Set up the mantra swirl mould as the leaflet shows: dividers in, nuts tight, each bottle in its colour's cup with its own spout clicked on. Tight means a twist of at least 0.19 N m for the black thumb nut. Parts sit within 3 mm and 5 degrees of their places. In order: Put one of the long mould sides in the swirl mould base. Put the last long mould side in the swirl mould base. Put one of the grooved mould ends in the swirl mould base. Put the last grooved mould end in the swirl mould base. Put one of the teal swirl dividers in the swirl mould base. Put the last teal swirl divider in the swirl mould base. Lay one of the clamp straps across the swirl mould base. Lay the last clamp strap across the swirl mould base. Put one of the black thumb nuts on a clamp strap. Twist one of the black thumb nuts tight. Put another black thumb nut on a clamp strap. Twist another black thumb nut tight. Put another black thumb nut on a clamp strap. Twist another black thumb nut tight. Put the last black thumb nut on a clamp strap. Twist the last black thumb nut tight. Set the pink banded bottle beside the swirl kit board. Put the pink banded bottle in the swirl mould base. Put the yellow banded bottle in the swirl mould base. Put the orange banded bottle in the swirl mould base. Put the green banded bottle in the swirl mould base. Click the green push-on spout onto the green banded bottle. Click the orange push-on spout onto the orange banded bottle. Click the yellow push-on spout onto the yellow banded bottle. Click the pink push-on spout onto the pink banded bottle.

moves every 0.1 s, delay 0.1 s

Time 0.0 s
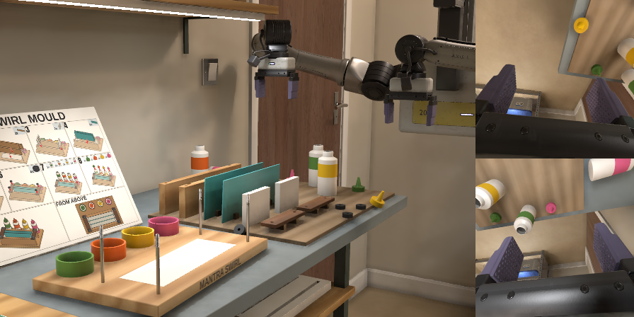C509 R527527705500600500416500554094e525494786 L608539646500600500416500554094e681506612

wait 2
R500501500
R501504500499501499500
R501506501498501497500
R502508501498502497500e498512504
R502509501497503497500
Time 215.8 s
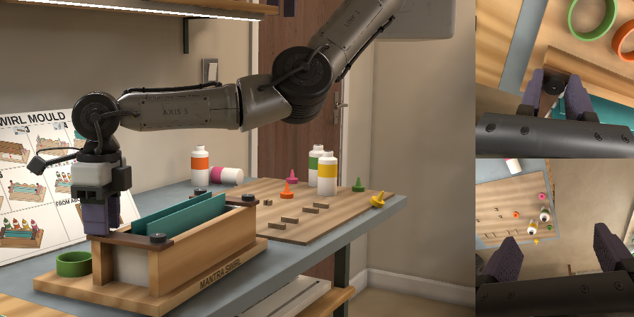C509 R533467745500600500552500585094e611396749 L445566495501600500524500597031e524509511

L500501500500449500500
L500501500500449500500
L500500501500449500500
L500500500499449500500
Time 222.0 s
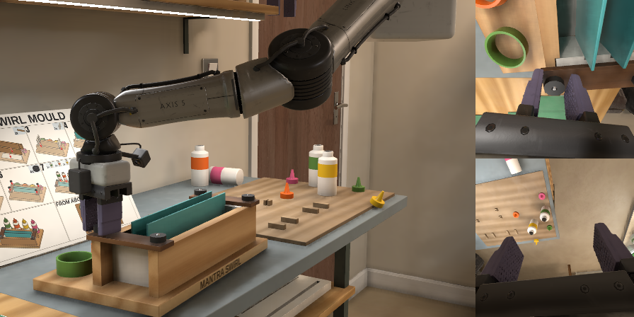C509 R533467745500600500552500585094e611396749 L445566495500600499577499436031e524502503

L500500500500454500500
L500500501500450500500
L500501501500449500500
L500500500500449500500
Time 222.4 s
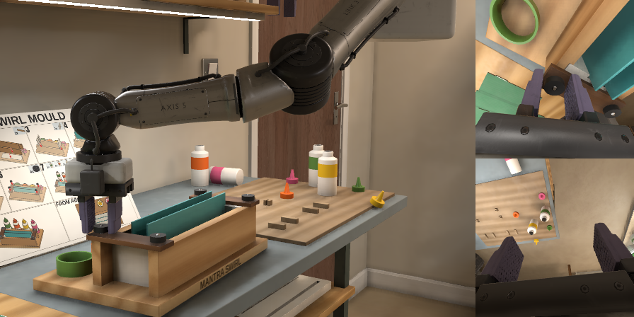C509 R533467745500600500552500585094e611396749 L445566495500600500600500500031e525504505

L500500500500448500500
L500500500500448500500
L500500500500449500500
L500500500500449500500
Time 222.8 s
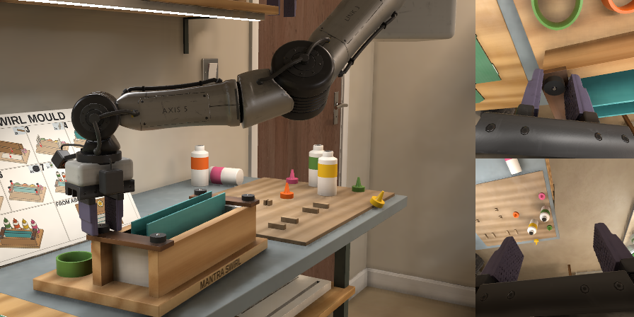C509 R533467745500600500552500585094e611396749 L445566495500600501571500571031e525507508

L500500500500449500500
L500500500500449500500
L500500500500449500500
L500500500500449499500
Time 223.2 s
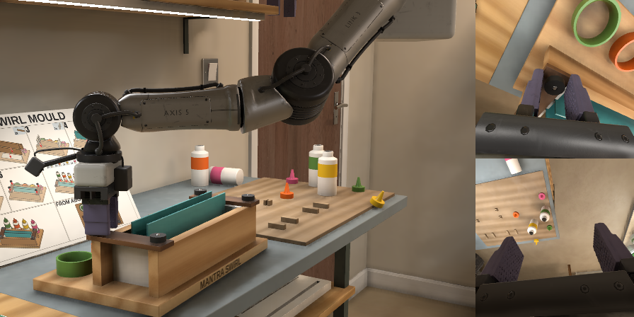C509 R533467745500600500552500585094e611396749 L445566495499600501500499600031e525509511

L500500500500449499500
L499500501500449500500
L500501501500449500500
L501500500499449500500
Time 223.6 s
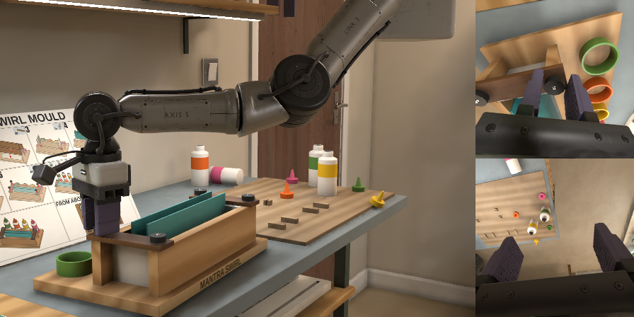C509 R533467745500600500552500585094e611396749 L445566495500600501430499571031e524512515

L500500500499449500500
L500500500500449500500
L499500500500449500500
L500500500500449500500e497502508
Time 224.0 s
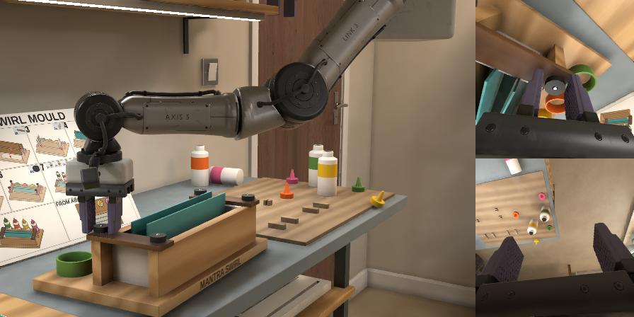C509 R533467745500600500552500585094e611396749 L445566495500600500400500501031e523514520

L500500500500449500500
L500500499500449500500
L500500501500449500500
L500500500499449500500
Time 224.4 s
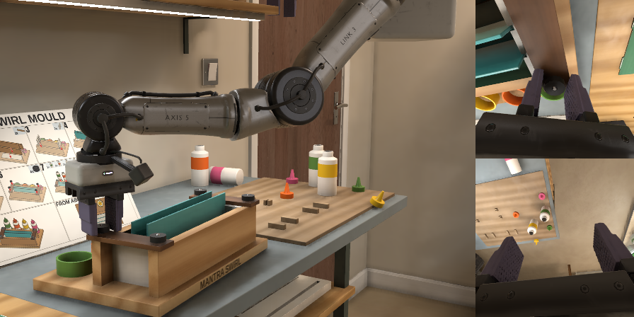C509 R533467745500600500552500585094e611396749 L445566495500600500428500430031e521515525

L500500500499450500500
L499500500500460500500
L500500500500471500483
L500500500500483500500
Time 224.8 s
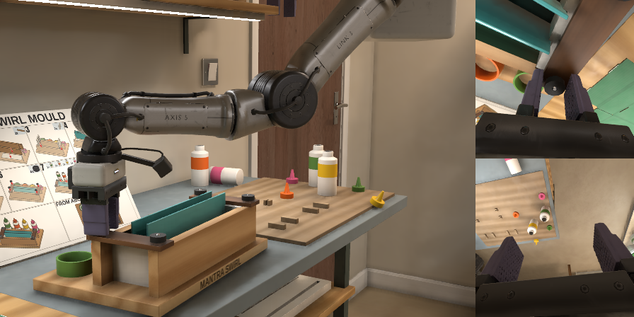C509 R533467745500600500552500585094e611396749 L445566495500600500487500401031e519515530

L500500500500493499500
hold
hold
hold
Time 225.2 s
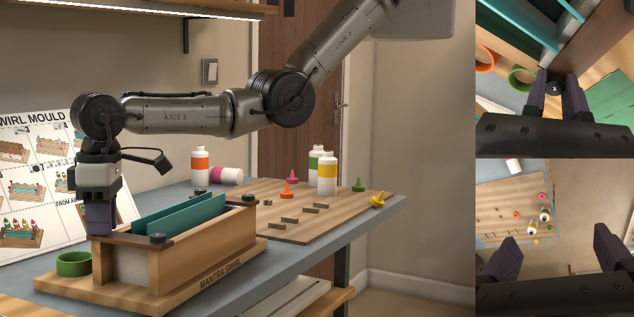C509 R533467745500600500552500585094e611396749 L445566495501600500498500400023e518515531

hold
L500499500500511501500
L500499500500524501500
L500499500500537500500
L500499500500547500500
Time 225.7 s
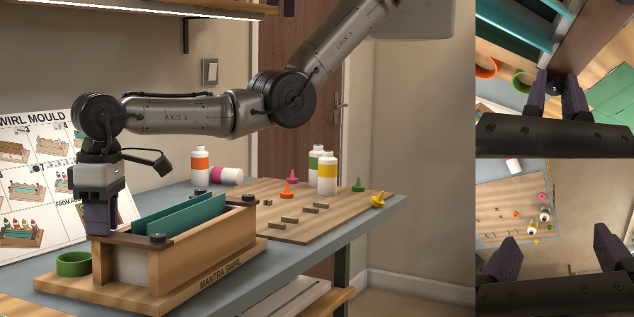C509 R533467745500600500552500585094e611396749 L445566495500600500480500402023e519515530

L500499500500551500500
L500499500500551500500e507499485
L500499500500552500500
L500499500500552500500
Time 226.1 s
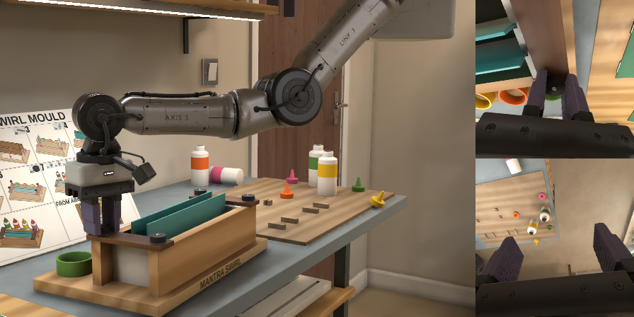C509 R533467745500600500552500585094e611396749 L445566495500600500420500441023e521515525

L500499501500552500500
L500499501500552500500
L500499501500551500500
L500499501500551500500
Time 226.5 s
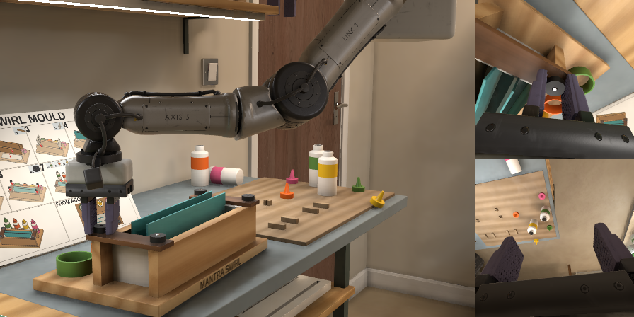C509 R533467745500600500552500585094e611396749 L445566495500600500401500516023e523514520

L500499501500551500500
L500499501501551500500
L500499501501552500500
L501499501500552500500
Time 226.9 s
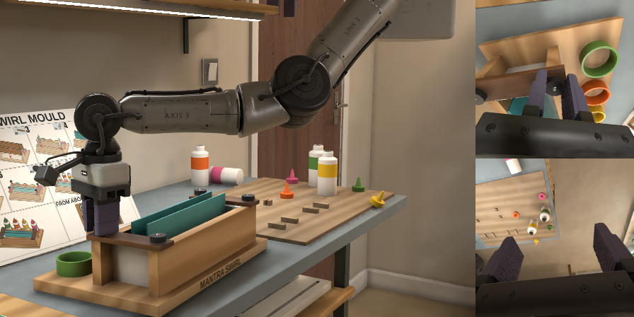C509 R533467745500600500552500585094e611396749 L445566495500600500441500581023e524512515

L501499501500551500500
L501499500500551499500
L500499500500552499500
L501499500500551500500
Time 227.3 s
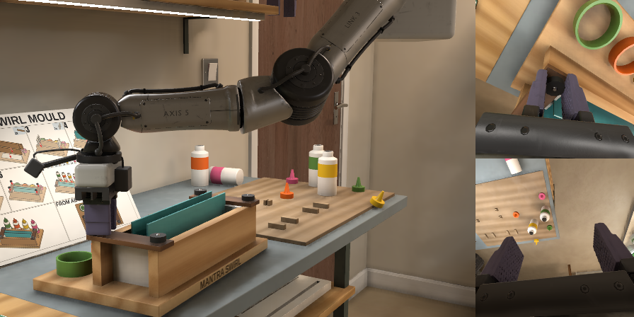C509 R533467745500600500552500585094e611396749 L445566495500600500515500599023e525509511

L501499500500551500500
L501499500500551500500
L500499500500551500500
L500499500500552500500
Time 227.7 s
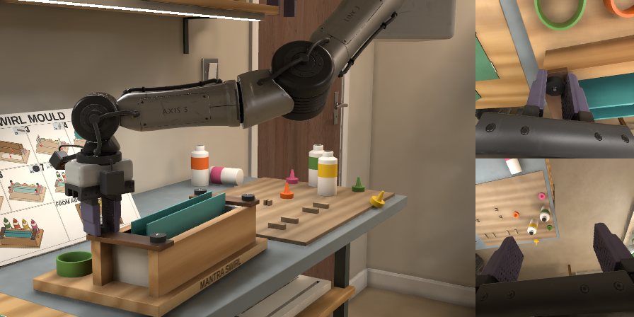C509 R533467745500600500552500585094e611396749 L445566495500600500581500559023e525506508

L501499500500552500500
L501499500500551500500
L500499500500551500500
L500499500500550500500
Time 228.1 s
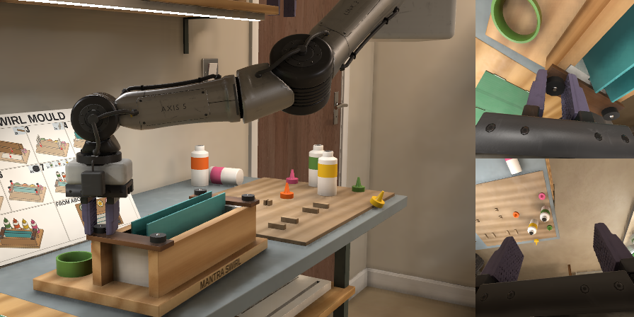C509 R533467745500600500552500585094e611396749 L445566495500600500599500485023e525504505

L500499500500541500500
L500499500500530500510
L500499500500515500508
L500499500500505500500
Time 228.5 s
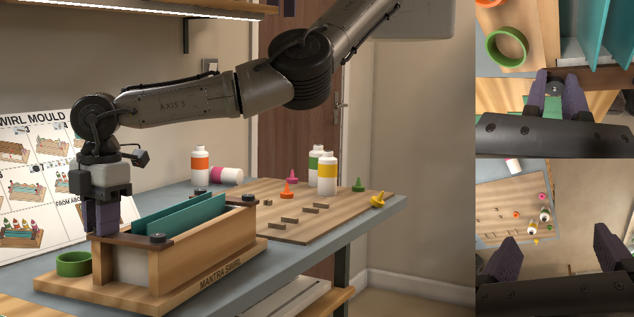C509 R533467745500600500552500585094e611396749 L445566495500600500571500430023e524502503

hold
hold
hold
L500500500500497500500
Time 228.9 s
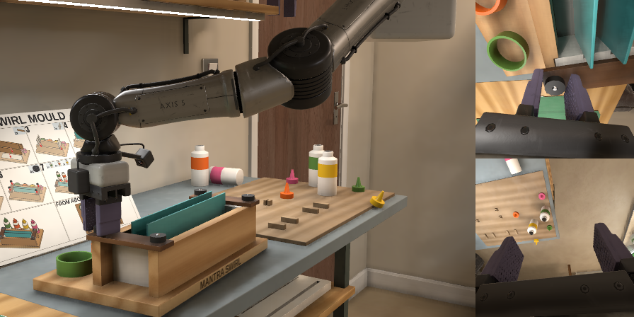C509 R533467745500600500552500585094e611396749 L445566495500600500568500427031e524502503

L500500500500488500500
L500500500500477500500
L500500500500464500500
L500500500500454500500
